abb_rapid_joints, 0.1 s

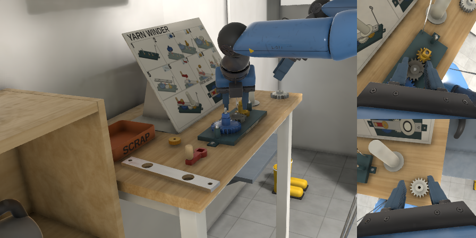R joints 14 -18 108 20 -63 142, 429 -235 79, 51 18 -84, 33 -94 0, 49. L joints -9 -4 92 29 -70 119, 457 51 62, 23 -50 -83, -90 -43 0, 37. Torso joints 817. Base. Camera 79 903 357, 52 -79 -33, -85 -53 -8
T_ROB_R: MoveAbsJ [14.3,-17.8,107.8,19.7,-63.1,141.9], vmax, fine, tool0;
T_ROB_R: g_MoveTo 49.3;
T_ROB_L: MoveAbsJ [-9.2,-3.7,91.5,29.2,-70.1,118.6], vmax, fine, tool0;
T_ROB_L: g_MoveTo 37.1;
Set_torso [816.9];
Set_base [0.0,0.0,0.0];

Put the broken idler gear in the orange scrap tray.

T_ROB_L: MoveAbsJ [-9.2,-3.4,88.8,29.6,-67.8,117.4], vmax, fine, tool0;
Set_base [0.0,-0.1,0.0];
